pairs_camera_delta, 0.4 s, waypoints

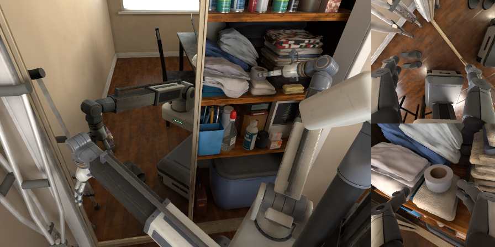R 384 -232 1032, -54 -9 83, 82 -25 51, 95, tips 0 -57 146, 12 55 146, -12 55 146. L -369 266 911, -2 81 59, 59 -46 66, 126, tips 0 75 145, 12 -74 147, -12 -74 147. Camera 882, 2 -81 -59

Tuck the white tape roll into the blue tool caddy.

R: position x=-18 y=-12 z=+47 rotation rx=-6.9 ry=+9.0 rz=+0.4 grip=-6 thumb thumb_x=+0 thumb_y=+5 thumb_z=+0 index index_x=+0 index_y=-5 index_z=+0 middle middle_x=+0 middle_y=-5 middle_z=+0 | L: position x=+0 y=+0 z=+0
